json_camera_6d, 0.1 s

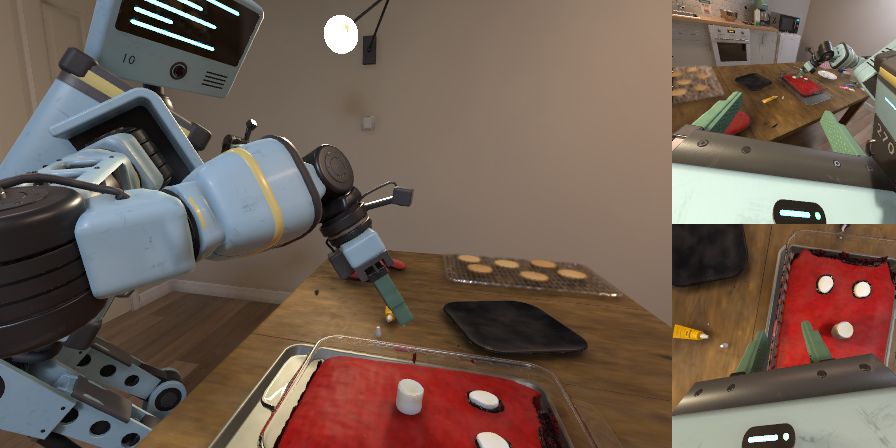R 85 116 490, 52 84 14, 9 11 -99, 48. L -200 -183 996, 61 33 -72, -79 16 -60, 110. Camera 331, 1 -98 -19
{"right": {"position": [0.085, 0.116, 0.490], "rotation": [0.850, -0.526, 0.015, 0.086, 0.111, -0.990], "gripper": 0.048}, "left": {"position": [-0.200, -0.183, 0.996], "rotation": [0.083, -0.930, -0.357, -0.785, 0.159, -0.598], "gripper": 0.110}}

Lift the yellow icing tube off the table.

{"right": {"position": [0.090, 0.110, 0.519], "rotation": [0.839, -0.521, 0.159, 0.243, 0.097, -0.965], "gripper": 0.048}, "left": {"position": [-0.200, -0.183, 0.997], "rotation": [0.083, -0.931, -0.357, -0.785, 0.159, -0.598], "gripper": 0.110}}
